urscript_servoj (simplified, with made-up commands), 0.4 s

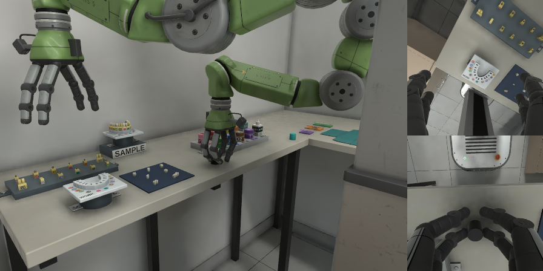R joints -28 -14 14 104 133 130 72, 347 -54 24, 0 0 -100, 0 100 0, 13, tips 18 -14 145, 18 14 145, -18 18 146, -18 -18 146. L joints 26 -34 89 59 115 154 -149, 402 352 207, 0 0 -100, 52 -85 0, 126, tips 18 74 147, 18 -74 147, -18 -74 147, -18 74 147. Torso joints 834. Base. Camera -185 546 304, 68 -68 -26, -71 -71 1
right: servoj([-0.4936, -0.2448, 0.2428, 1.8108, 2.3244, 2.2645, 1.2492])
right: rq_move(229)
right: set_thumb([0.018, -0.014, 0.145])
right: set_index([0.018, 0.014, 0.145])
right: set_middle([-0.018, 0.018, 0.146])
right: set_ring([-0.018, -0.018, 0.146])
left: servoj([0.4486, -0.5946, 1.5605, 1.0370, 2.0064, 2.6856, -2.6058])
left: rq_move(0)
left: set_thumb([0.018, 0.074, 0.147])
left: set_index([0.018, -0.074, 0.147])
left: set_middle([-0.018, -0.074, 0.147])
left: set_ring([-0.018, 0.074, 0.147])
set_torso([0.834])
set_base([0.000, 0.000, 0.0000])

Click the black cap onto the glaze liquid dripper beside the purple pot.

right: servoj([-0.4891, -0.2414, 0.2386, 1.8052, 2.3309, 2.2562, 1.2504])
right: rq_move(254)
right: set_thumb([0.018, -0.008, 0.142])
right: set_index([0.018, 0.005, 0.141])
right: set_middle([-0.018, 0.004, 0.141])
right: set_ring([-0.018, -0.005, 0.141])
left: servoj([0.4481, -0.5927, 1.5601, 1.0351, 2.0060, 2.6858, -2.6055])
